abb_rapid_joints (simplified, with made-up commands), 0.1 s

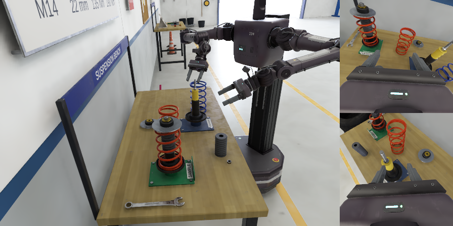R joints 85 44 -81 123 -64 -35 -49, 520 -37 278, 64 32 -70, 45 -89 1, 60. L joints 41 89 -56 118 -13 0 -93, 566 271 280, 77 -47 -43, -48 -87 9, 92. Torso joints 695. Base. Camera 1258 1022 730, -42 -78 -46, -86 50 -7
T_ROB_R: MoveAbsJ [84.6,43.6,-81.1,122.7,-64.1,-35.4,-48.6], v10, fine, tool0;
T_ROB_R: g_MoveTo 59.8;
T_ROB_L: MoveAbsJ [41.4,88.9,-55.8,118.2,-13.0,-0.3,-92.6], v10, fine, tool0;
T_ROB_L: g_MoveTo 92.0;
Set_torso [694.6];
Set_base [0.0,0.0,0.0];

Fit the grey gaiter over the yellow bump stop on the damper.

T_ROB_R: MoveAbsJ [85.2,52.1,-78.4,124.0,-62.8,-29.3,-54.3], v400, fine, tool0;
T_ROB_L: MoveAbsJ [40.1,85.9,-56.6,117.7,-16.3,-10.5,-91.4], v300, fine, tool0;
T_ROB_L: g_MoveTo 85.0;
Set_base [-0.2,-0.1,0.0];
